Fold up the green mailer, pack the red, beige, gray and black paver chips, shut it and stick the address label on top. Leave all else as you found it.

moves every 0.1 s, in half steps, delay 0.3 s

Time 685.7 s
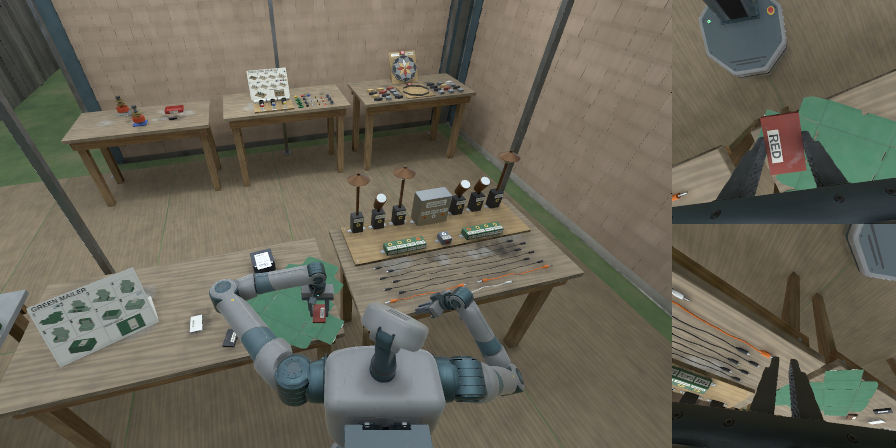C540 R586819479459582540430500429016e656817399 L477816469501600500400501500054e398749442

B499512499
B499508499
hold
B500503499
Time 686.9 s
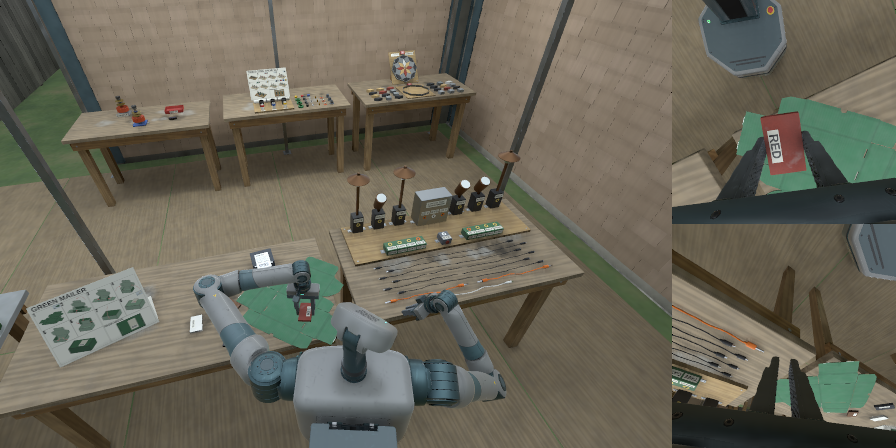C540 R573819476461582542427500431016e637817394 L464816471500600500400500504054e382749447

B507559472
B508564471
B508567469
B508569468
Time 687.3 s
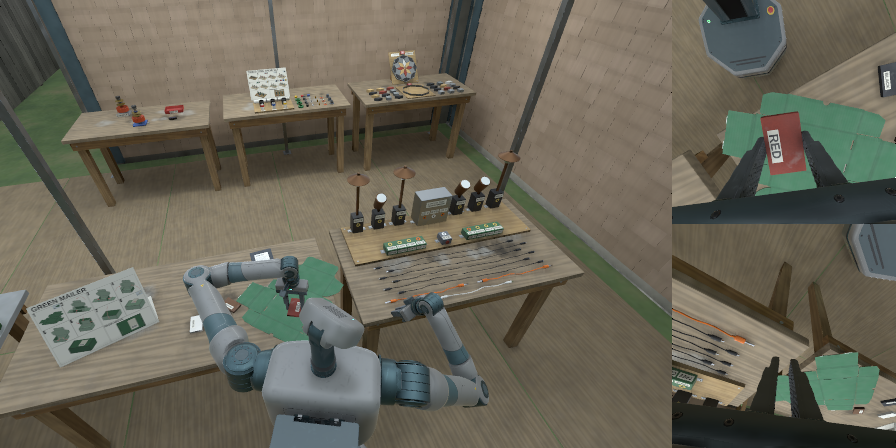C540 R559819475464582545422500437016e620817389 L450816478500600500401500512054e368749459

B509571467
B509572467
B509572466
B509572467
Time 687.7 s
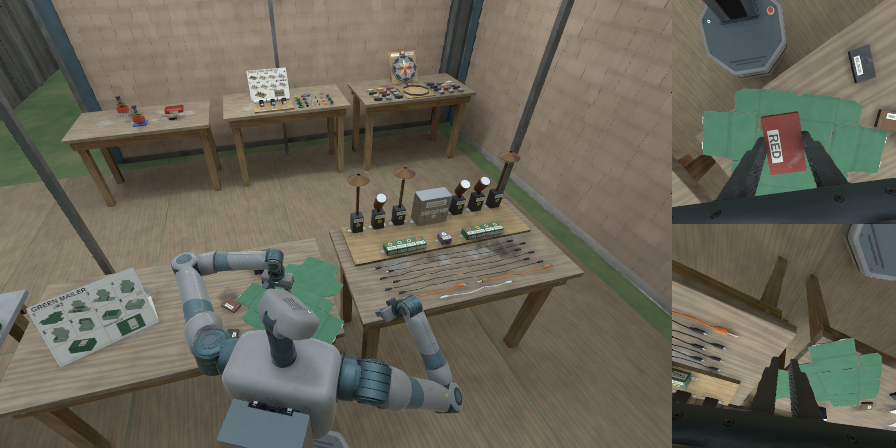C540 R544819474468582548417500444016e595817383 L436816487500600500402500520054e351749476

B509571467
B509568468
B508565470
B507561472
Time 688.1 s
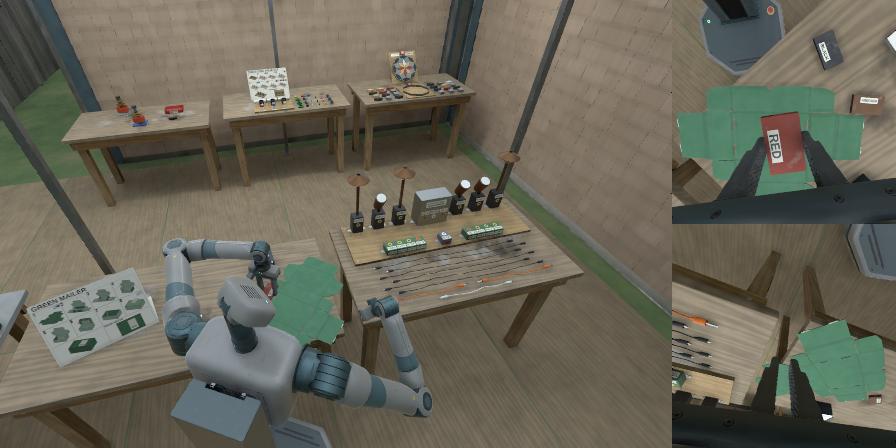C540 R524819476473582551411500453016e568817380 L418816501500600500405500531054e334749496

B507557474
B506552476
B505547478
B504541481
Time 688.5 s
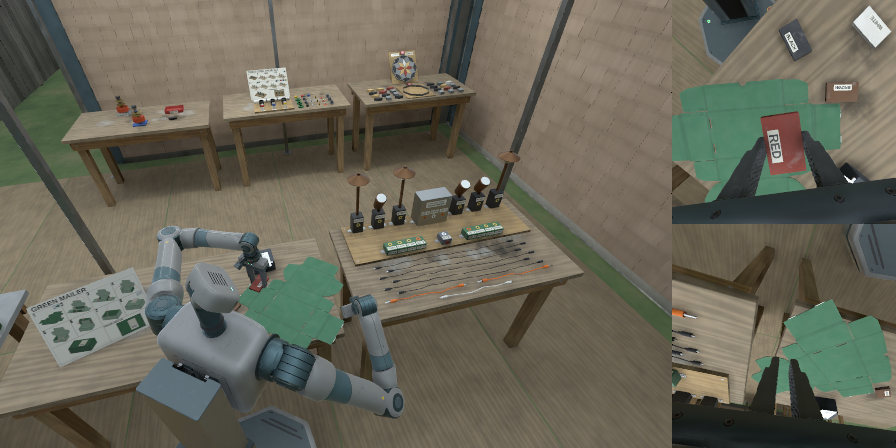C540 R510819479478582553408500461016e543817379 L406816512501600500408501538054e321749516

B504534484
B503527488
B502520491
B501512494
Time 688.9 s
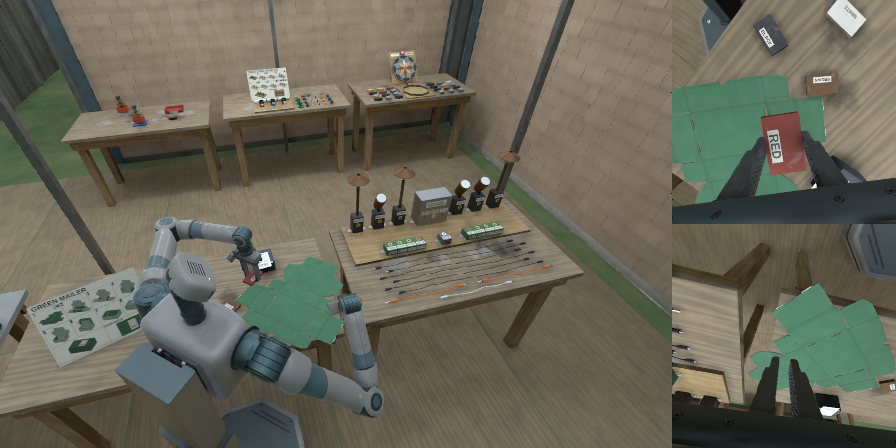C540 R497819482482582554405500467016e524817380 L396816522501600500411501545054e312749532

hold
hold
hold
hold
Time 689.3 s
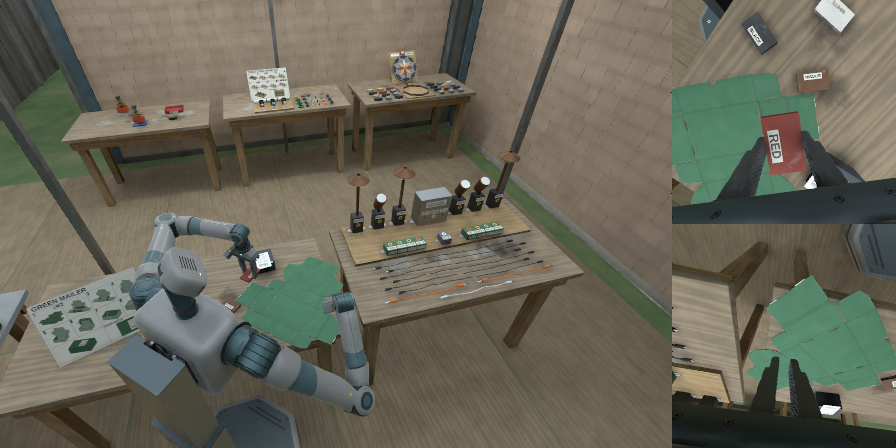C540 R493819483483582555405500470016e516817381 L392816526501600500412501547054e309749539

hold
hold
B496500501
B484499503
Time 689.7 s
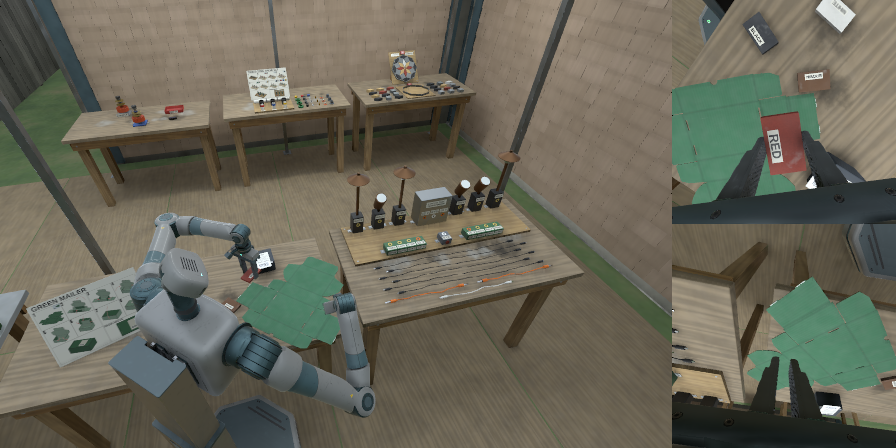C540 R494819483483582555405500470016e516817381 L393816525500600500412500547054e309749539

B471498506
B465498508
B472498506
B487499503
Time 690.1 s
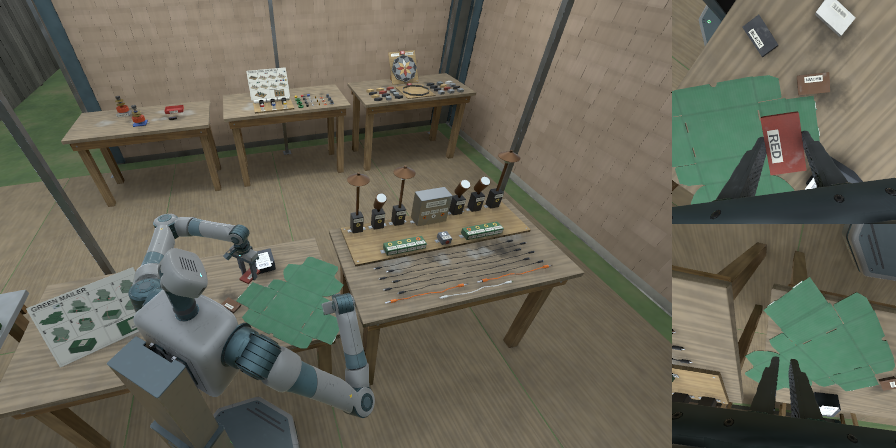C540 R492820481482582554405500469016e515817379 L391817523500600499411500546054e307749536

hold
hold
hold
hold
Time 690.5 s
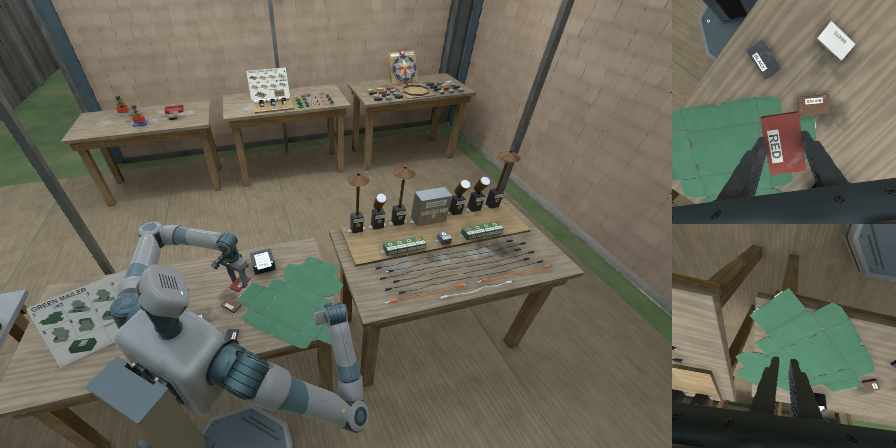C540 R485818471482581555405501468016e511817371 L384815511501600501411500545054e300749525

hold
hold
hold
hold
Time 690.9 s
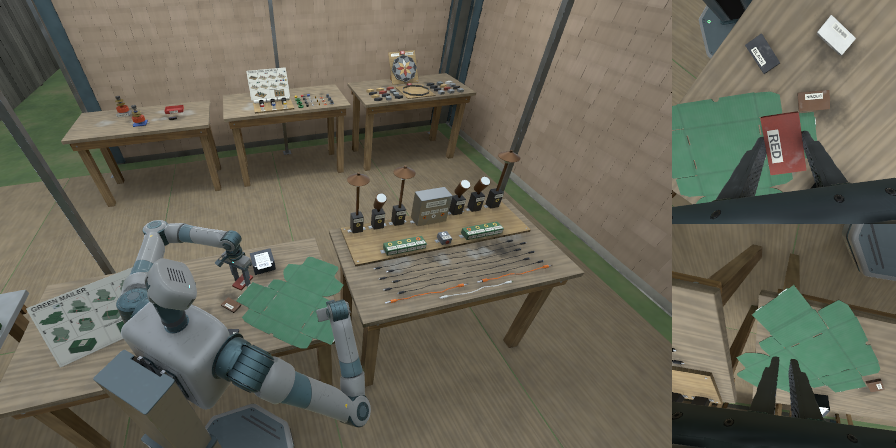C540 R487819474481582554405500468016e511817372 L386816515500600500411500545054e301749526

hold
hold
hold
Re504494500
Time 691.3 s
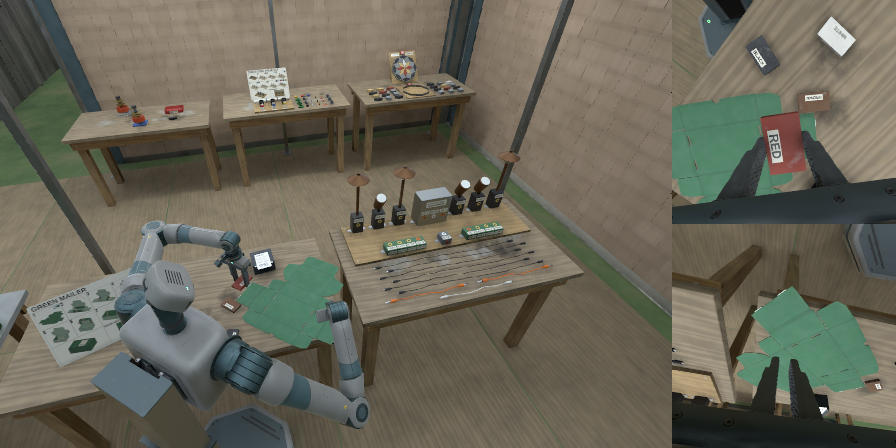C540 R487819473482582554405500468016e511817372 L385816514500600500411500545054e301749525

R498498499e527472488
Re549448477
Re562430470
R499498497e563422469
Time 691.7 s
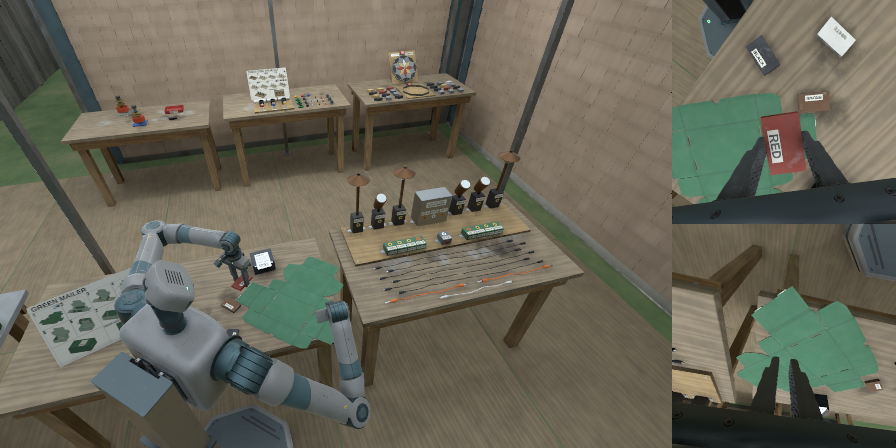C540 R486819473482582554405500468016e511817372 L385816514500600500411500545054e301749525

Re559418471
Re555418475
Re549420481
Re544422486
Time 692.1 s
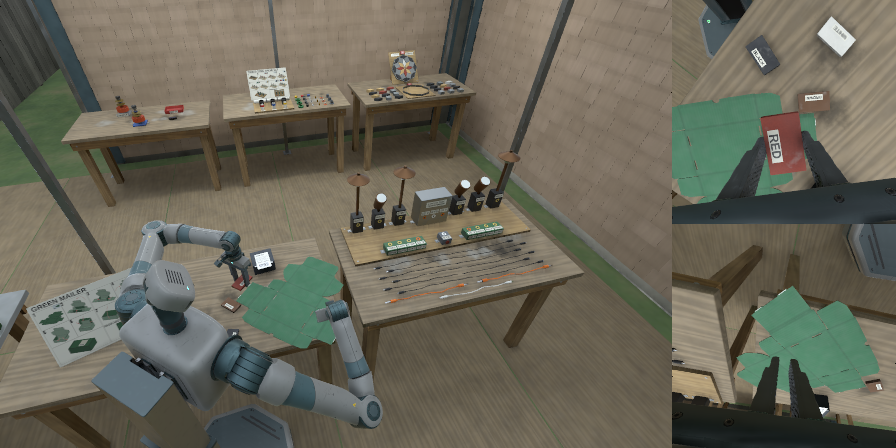C540 R486819473482582554405501468016e521807367 L385816514500600500411500545054e301749525

Re540424490
Re536426492
Re531430497
Re526436498
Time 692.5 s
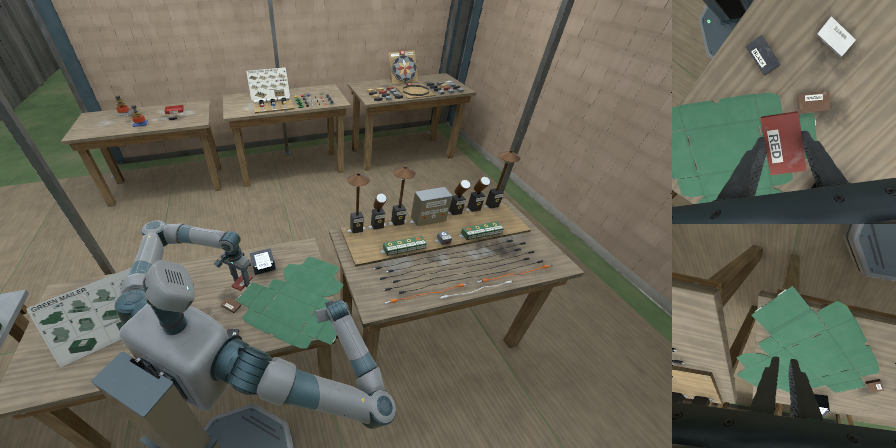C540 R486819473482582554405500468016e530792363 L385816514500600500411500545054e301749525

Re524434502
Re521438503
Re519442503
Re515448506
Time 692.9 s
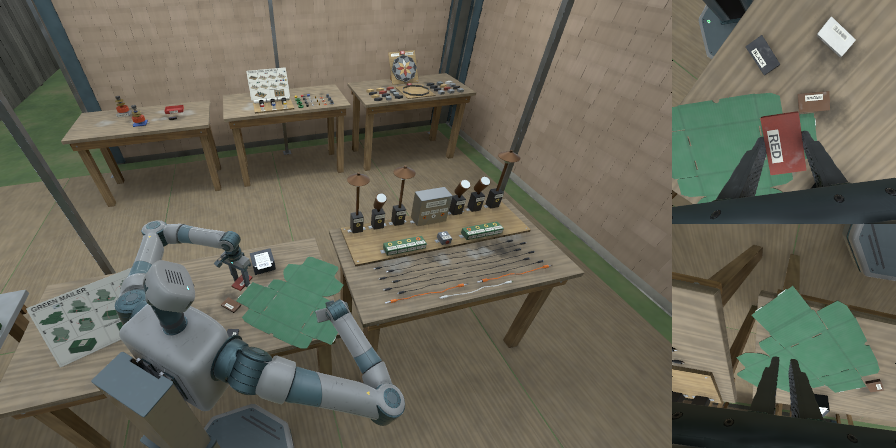C540 R486819473482582554405500468016e536780362 L385816514500600500411500545054e301749525

Re513448509
Re512454507
Re511452509
Re509454512
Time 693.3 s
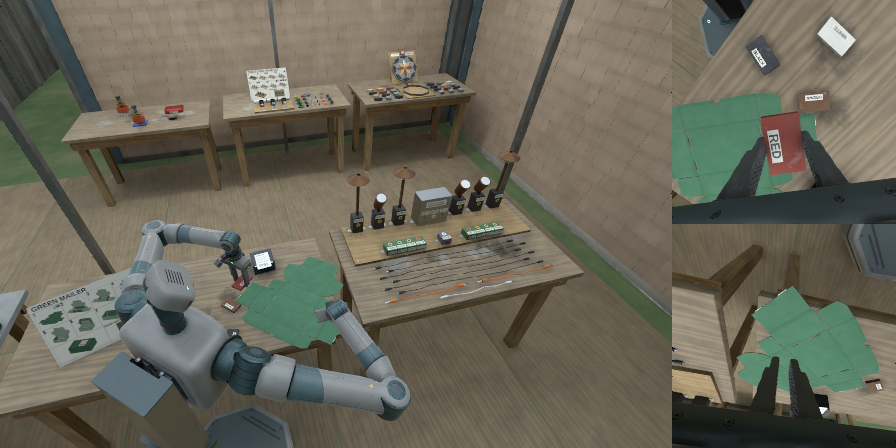C540 R486819473482582554405500468016e539769362 L385816514500600500411500545054e301749525

Re508458511
hold
hold
hold
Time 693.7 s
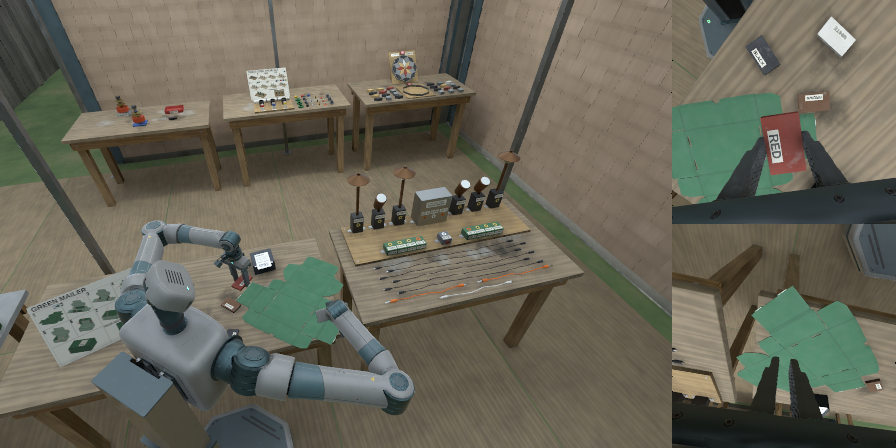C540 R486819473482582555405500468016e541760363 L385816514500600500411500545054e301749525

hold
R508516532488514500484 L463522521
R515536568477528501500 L426546544
R520554600462546502500e484532669 L392568564
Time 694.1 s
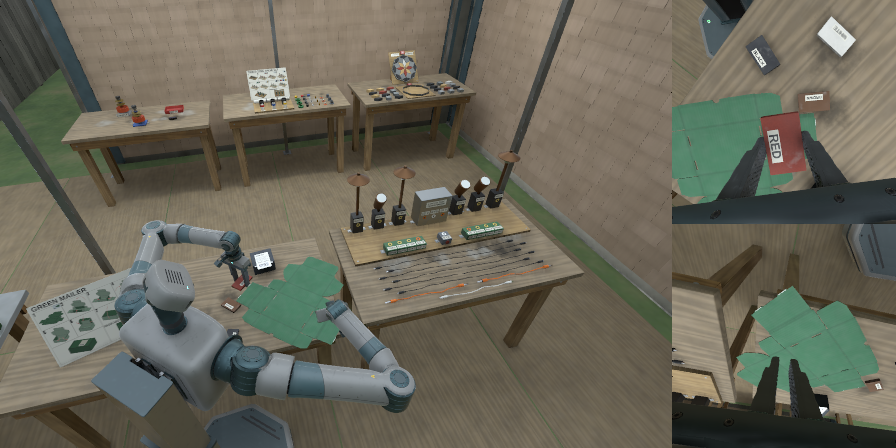C540 R486819473481582554405500468016e542757363 L385816514500600500411500545054e301749525

R521562612453558502500 L380576573
R523564611448564503500 L377580574
R523564607446566502500 L378578572
R520564596449564502500 L385574567e420508454
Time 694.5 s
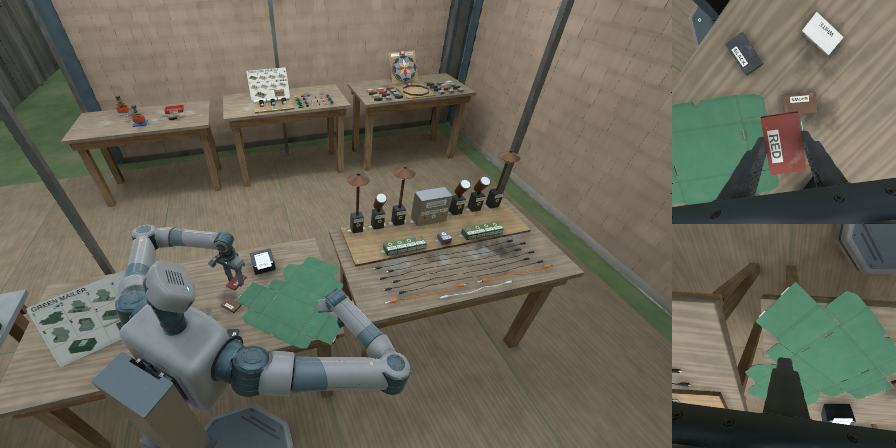C540 R490826485489589544401495485000e541761378 L373824521500600500411501545054e290752522

R518562588452560501500 L393572562
R512566566462548499500 L396574561502498501500
R507574538475532500500 L392582564
R504564514487518499500 L409588553
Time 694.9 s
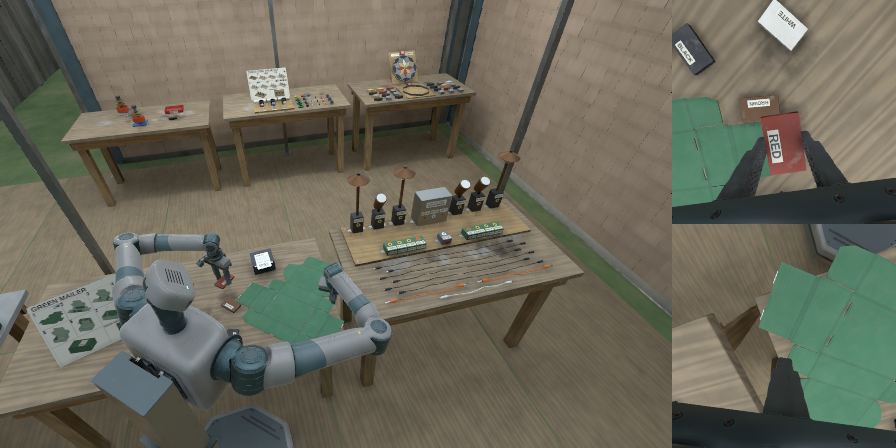C540 R494838504499599516403495526000e531765412 L352838534501600499411501545054e273755513

L439590532
L472580514
R502502496 L491564504
L500542500
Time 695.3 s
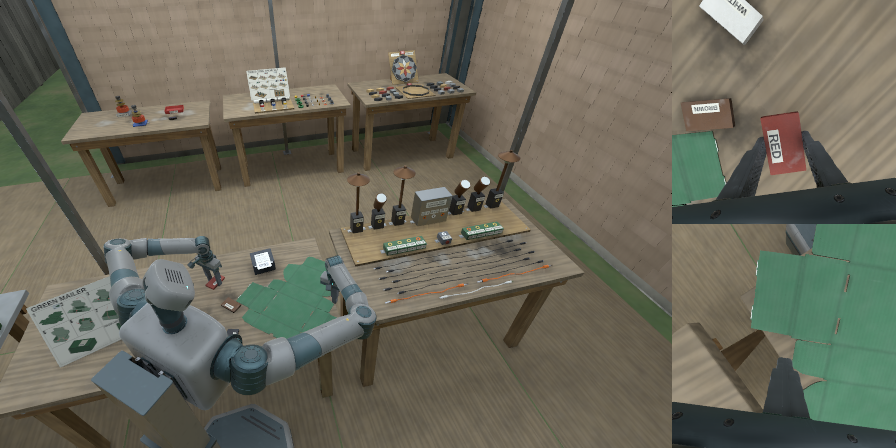C540 R495849511500600500410500544000e520770429 L335853545501600499410501544054e264758506

hold
hold
hold
hold
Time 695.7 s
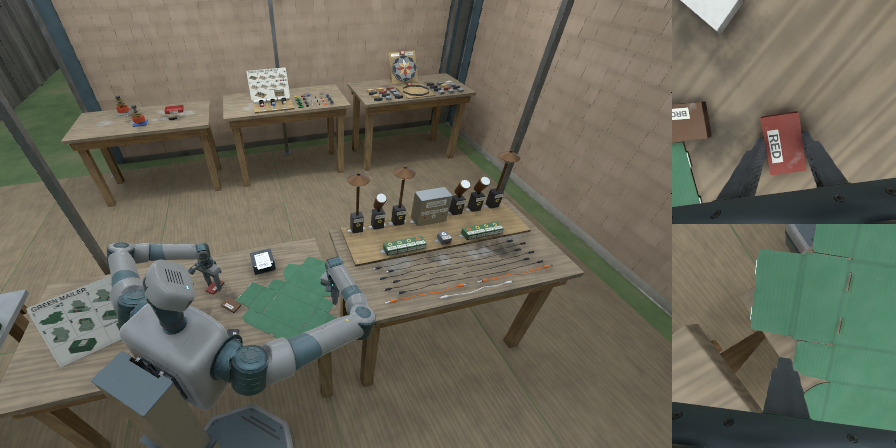C540 R495850511500600500410500544000e519771430 L333864546500600500410500544054e265763506

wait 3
L504496497
R502498496
hold
hold
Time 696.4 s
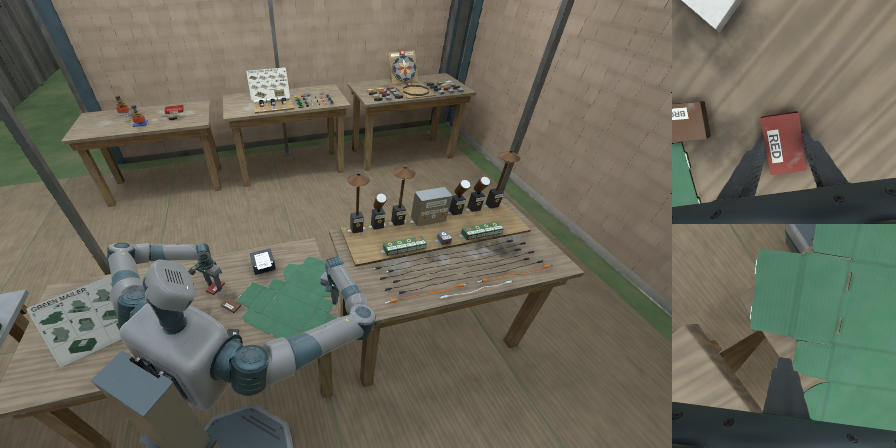C540 R495850511500600500410500544000e519771430 L333865546500600500410500544054e265763506

L501496498
hold
L501496498500500500518
hold
hold
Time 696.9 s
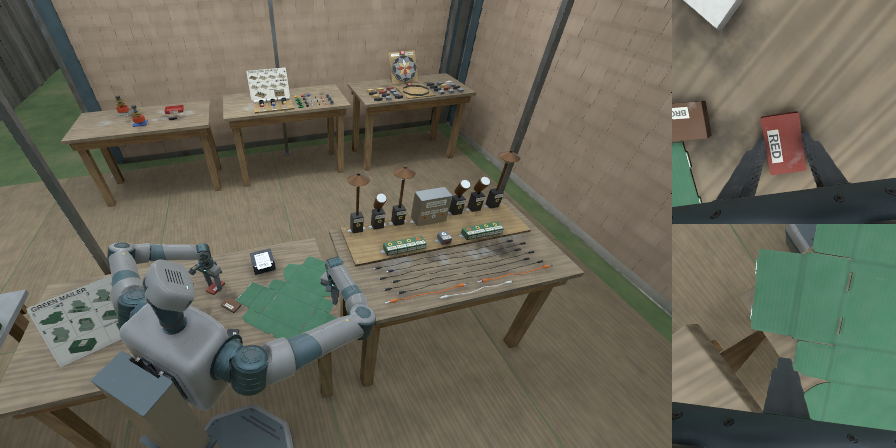C540 R495850511500600500410500544000e519771429 L333865546500600500410500544054e265763506

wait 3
L501490498
L508458498e502482505
L524430497e506476510
R501498498 L568430496e538484530
